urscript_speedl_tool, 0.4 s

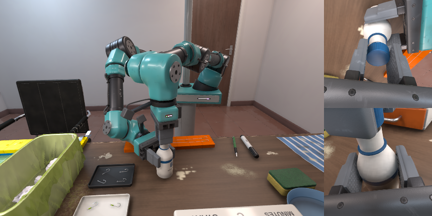R 0 325 405, 66 6 -75, -75 -1 -66, 50. L -1 252 405, 0 100 1, -29 -1 96, 31. Camera 391, -1 37 93, 100 2 0

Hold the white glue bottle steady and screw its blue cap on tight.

speedl(in_tool([0.000, 0.000, 0.000, 0.00, 0.00, 0.00]), a=5) # right
rq_move(141) # right
speedl(in_tool([0.001, -0.001, 0.024, 0.00, 0.00, 0.00]), a=5) # left
rq_move(254) # left
